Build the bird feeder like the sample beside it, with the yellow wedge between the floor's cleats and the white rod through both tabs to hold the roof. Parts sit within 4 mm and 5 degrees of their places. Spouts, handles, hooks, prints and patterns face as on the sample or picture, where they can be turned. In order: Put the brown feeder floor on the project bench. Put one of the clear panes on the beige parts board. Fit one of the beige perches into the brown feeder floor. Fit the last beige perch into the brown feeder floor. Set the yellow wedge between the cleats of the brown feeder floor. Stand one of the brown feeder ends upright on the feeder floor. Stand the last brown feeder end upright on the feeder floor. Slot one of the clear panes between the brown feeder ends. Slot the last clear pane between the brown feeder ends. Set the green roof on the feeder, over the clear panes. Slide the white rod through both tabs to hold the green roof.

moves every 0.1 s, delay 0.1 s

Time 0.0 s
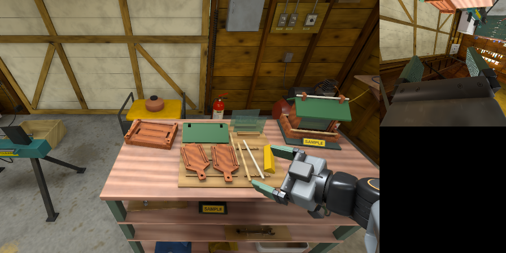C538 R546586319436535569442536427094e526550221 E514538

hold
B500500502
B500500506
B500500512
B500500520
B500500526
B500500532
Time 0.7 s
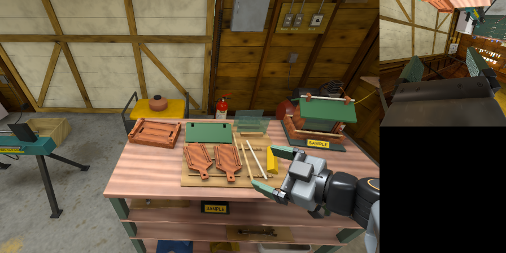C538 R546586319436535569442536427094e526550221 E514538

B500500537
B500500543
R499500500 B500500548
B500500554
B500500559
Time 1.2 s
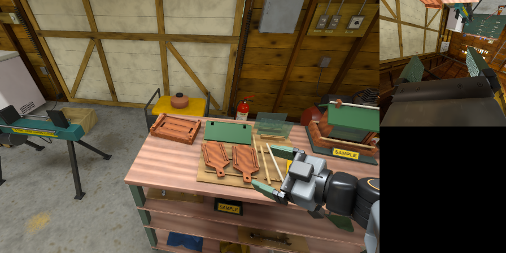C538 R546586319436535569442536427094e526550221 E514538

B500500564
B500500568
B500500572
B500500574
B500500578
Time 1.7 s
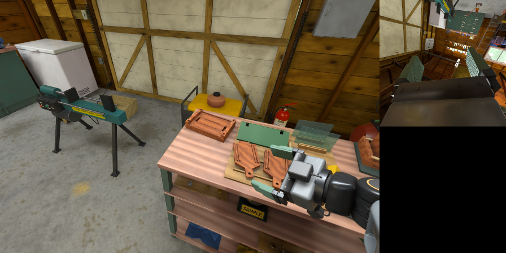C538 R546586319436535569442536427094e527550221 E514538

B500500582
B500500585
B500500586
B500500586
B500500588
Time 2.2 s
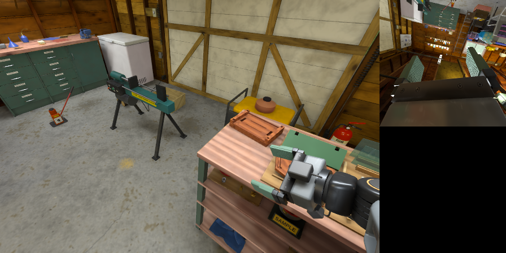C538 R546586319436535569442536427094e527550221 E514538

B500500590
B500500590
B500500589
B500500587
B500500586
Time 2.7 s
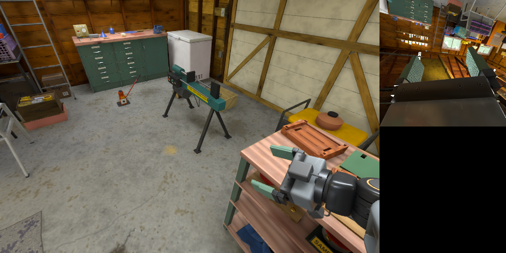C538 R546586319436535569442536427094e527550221 E514538

B500500584
B500500584
B500500580
B500500576
B500500573
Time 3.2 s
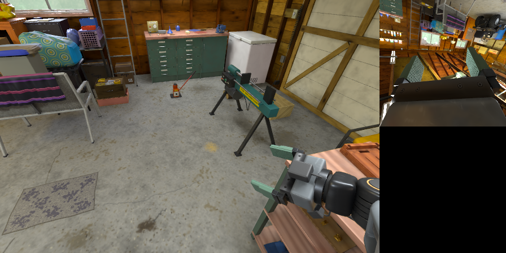C538 R546586319436535569442536427094e527550221 E514538

B500500570
B500500565
B500500561
B500500556
B500500550
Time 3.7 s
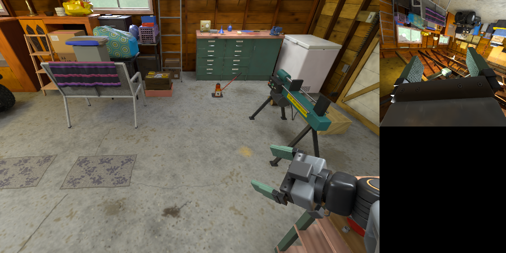C538 R546586319436535569442536427094e526550221 E514538

B500500545
B500500540
B500500534
B500500528
B500500521
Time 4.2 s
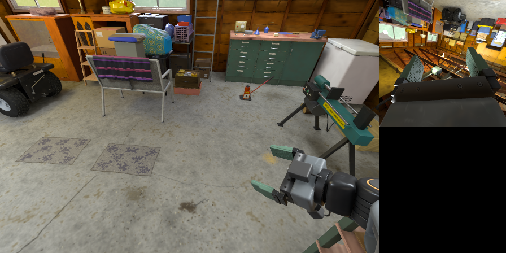C538 R546586319436535569442536427094e526550221 E514538

R501500500 B500500515
B500500509
B502500504
B510500502
B524500503
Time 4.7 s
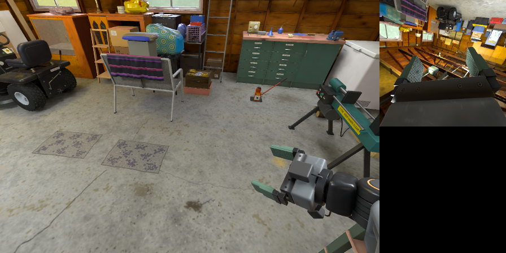C538 R546586319436535569442537427094e527550221 E514538

B539500505
B551500507
B558500508
B559500509
B557500508
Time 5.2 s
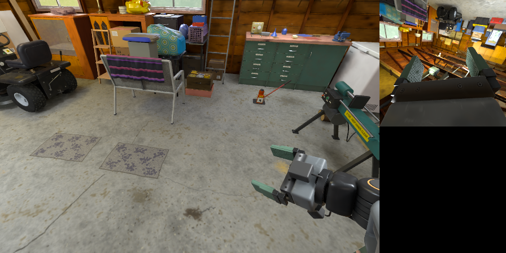C538 R546586319436535569442536427094e526550221 E514538

B550500507
B539500506
B525500504
B511500502
B503500496
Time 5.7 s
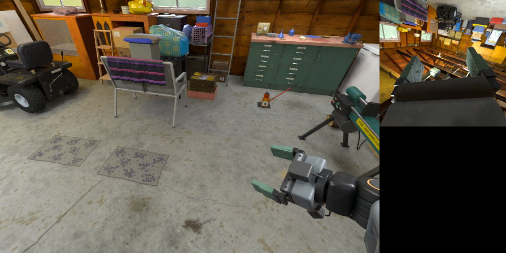C538 R546586319436535568442536427094e526550220 E514538

B501500489
B503500480
B505500473
R501500500 B507500466
B509500460
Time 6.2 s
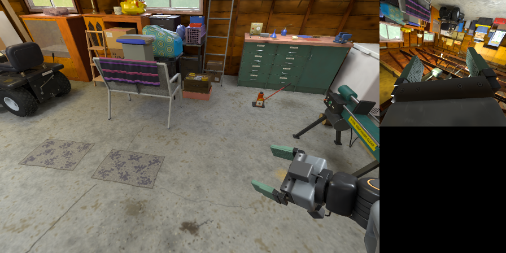C538 R546586319436535569442537427094e527550221 E514538

B510500455
B511500449
B512499443
B514499438
B515499434
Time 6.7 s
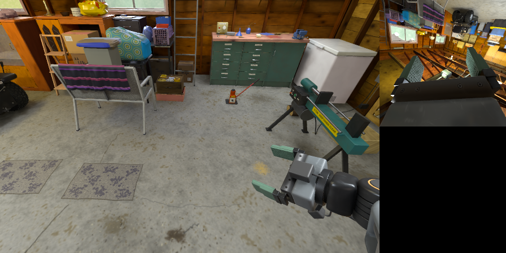C538 R547586319436535569442537427094e527550221 E514538

B516499430
R501500500 B516499425
B517499422
B518499418
B519499416
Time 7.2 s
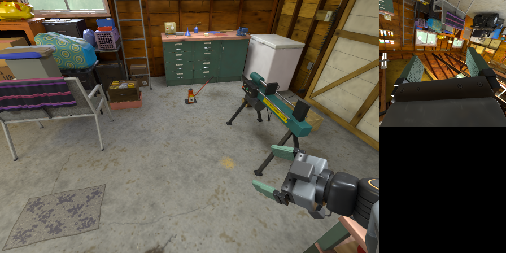C538 R547586319436535569442536427094e527550221 E514538

B520499413
B519498413
B519498412
B519498412
B520498414
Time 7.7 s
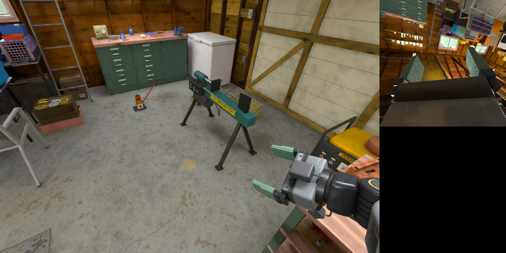C538 R547586319436535569442536427094e527550221 E514538

B519498415
B518498417
B518498420
B518499423
B517499426
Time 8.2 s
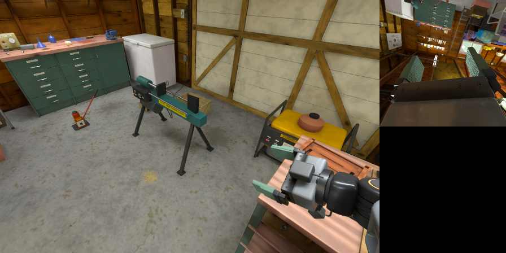C538 R547586319436535569442537427094e527550222 E514538

B515499430
B514499432
B514499438
B513499444
B511499451
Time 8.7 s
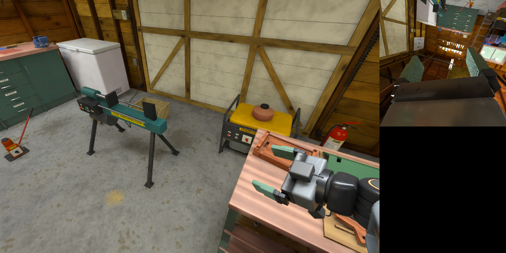C538 R547586319436535569442536427094e527550221 E514538

B509499456
B508499462
R499500500 B507499468
B506499476
B504499483
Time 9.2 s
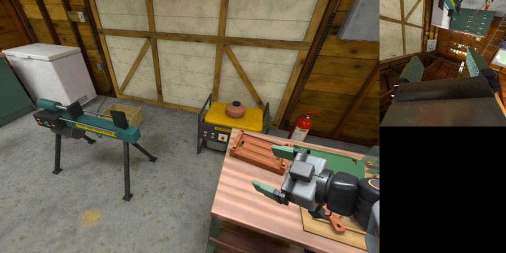C538 R547586319436535569442536427094e526550221 E514538

B502499490
hold
hold
hold
B500500500 E496502
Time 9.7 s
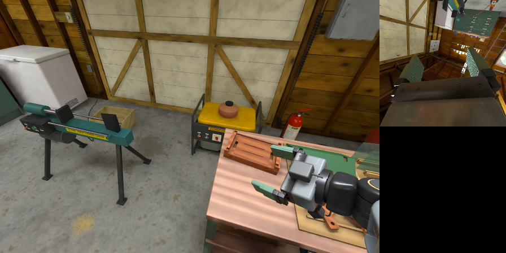C538 R546586319436535569442536427094e526550221 E514538

E476509
E445519
E415530
E400535
E407533
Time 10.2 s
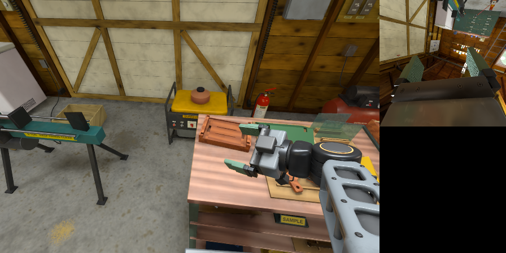C543 R525584328422535552460536416094e528548228 E500542

E435523
hold
hold
hold
hold
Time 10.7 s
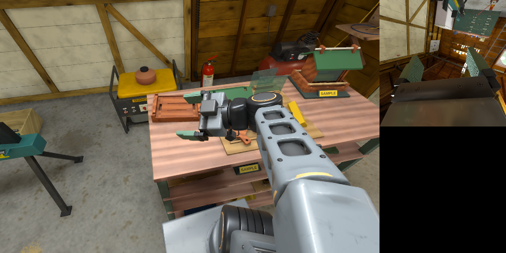C548 R496582331411535529485536408094e527546236 E484548

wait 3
R500497500
R500491500e500491500
R500484500e500483500
R500479500e500478500
R500475500e500479499
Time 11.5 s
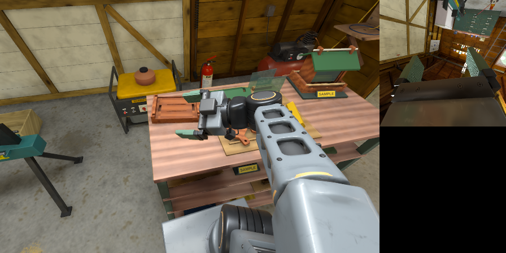C548 R496582331411535528485537408094e527546236 E484548

R500473500e500479499
R500477500e500479500
R500479500e500478501
R500479500e500478500
R500479500e500478500
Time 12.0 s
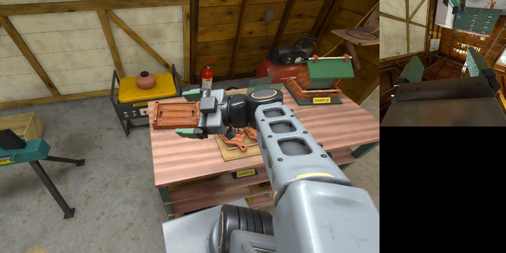C548 R496580331411535528485536408094e527546236 E484548

R500479500e500479500
R500478500e500479500
R500479500e500479500
R500480500e500478501
R500482500e500477501
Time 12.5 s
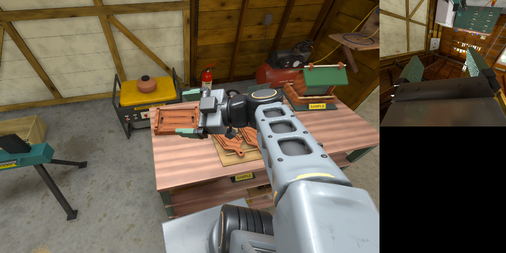C548 R496580331411535528485537408094e527546236 E484548

R500487501e500480502
Re500489502
R500499500
hold
hold
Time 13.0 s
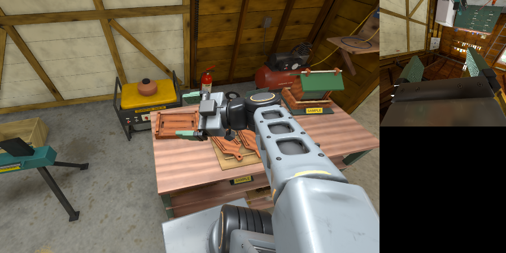C548 R496582331411535528485536408094e527546236 E484548

hold
R505503502501499499460
R510508505502498498460
R518515508504496495460
R524521509507493491500
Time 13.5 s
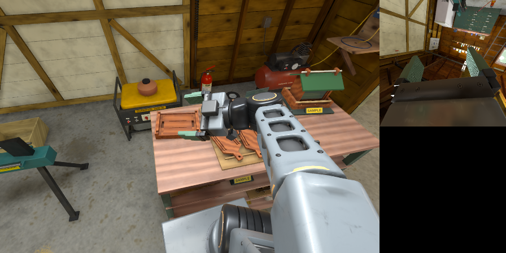C548 R498584332411536528487538408094e526545239 E484548

R528524509509491488500
R530526510509490487500
R532527510510490487500
R532528511510490486460
R533528512510490486460
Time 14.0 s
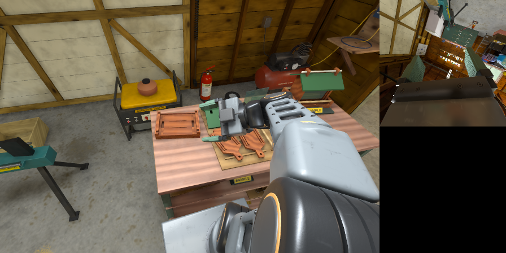C548 R513596337415549520510552415083e526540254 E484548

R534528514510490486460
R535528515511490486460
R535528515511490486461
R535528516510490486500
R536528518510490486500
